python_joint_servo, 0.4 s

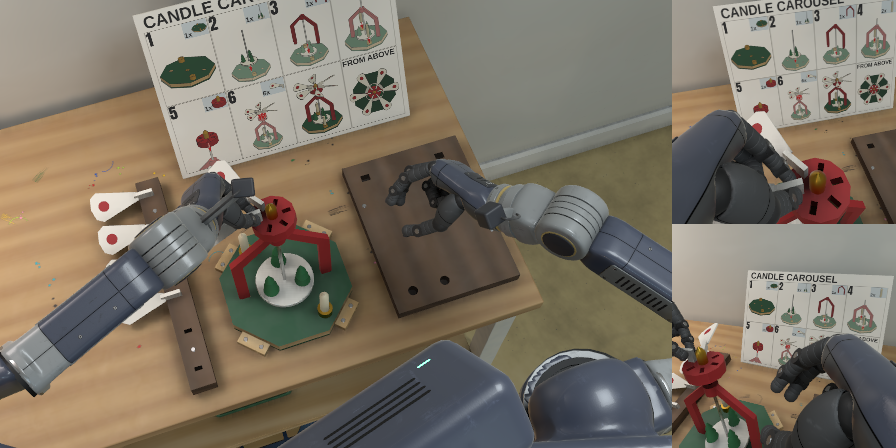R joints 88 82 -85 126 87 -39 49, 430 -163 266, 10 67 -74, 99 0 14, 29, tips 15 25 124, 24 69 125, 6 69 125, -10 40 66, -21 39 59. L joints 41 97 -89 106 71 -55 91, 512 32 236, -4 -52 -85, -99 -11 11, 0, tips 15 -38 125, 16 -55 126, 7 -44 67, -10 -42 60, -22 -40 55. Torso joints 642. Base. Camera -37 88 1307, 42 -14 -90, -32 -95 -1
right.servo_j([1.529, 1.429, -1.483, 2.195, 1.519, -0.682, 0.860])
right.gripper.move(0.029)
right.move_thumb(0.015, 0.025, 0.124)
right.move_index(0.024, 0.069, 0.125)
right.move_middle(0.006, 0.069, 0.125)
right.move_ring(-0.010, 0.040, 0.066)
right.move_little(-0.021, 0.039, 0.059)
left.servo_j([0.718, 1.688, -1.558, 1.842, 1.232, -0.953, 1.595])
left.gripper.move(0.000)
left.move_thumb(0.015, -0.038, 0.125)
left.move_index(0.016, -0.055, 0.126)
left.move_middle(0.007, -0.044, 0.067)
left.move_ring(-0.010, -0.042, 0.060)
left.move_little(-0.022, -0.040, 0.055)
torso.move(0.642)
base.move(0.000, 0.000, 0.000)

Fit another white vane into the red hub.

right.servo_j([1.529, 1.430, -1.483, 2.196, 1.518, -0.682, 0.861])
right.gripper.move(0.030)
right.move_little(-0.021, 0.038, 0.058)
left.servo_j([0.723, 1.677, -1.565, 1.853, 1.205, -0.944, 1.608])
left.move_thumb(0.016, -0.043, 0.123)
left.move_index(0.017, -0.050, 0.124)
left.move_little(-0.021, -0.040, 0.055)
